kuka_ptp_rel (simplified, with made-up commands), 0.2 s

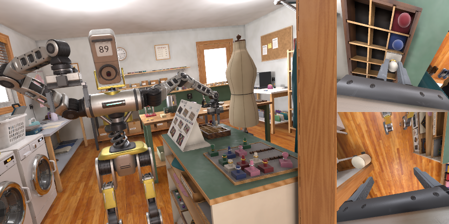R joints 138 35 -105 97 -50 100 -120, 378 -142 385, 0 0 -100, 0 100 0, 110. L joints 64 134 -125 63 -40 56 86, -153 695 70, 2 0 -100, 1 100 0, 23. Torso joints 475. Base. Camera 1170 57 447, -96 21 -17, 23 97 -12

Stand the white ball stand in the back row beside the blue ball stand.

L: PTP_REL {A1 0.65, A2 -0.32, A3 -0.71, A4 -0.19, A5 -0.03, A6 -0.45, A7 -0.02}
L: GRIP(0.2)
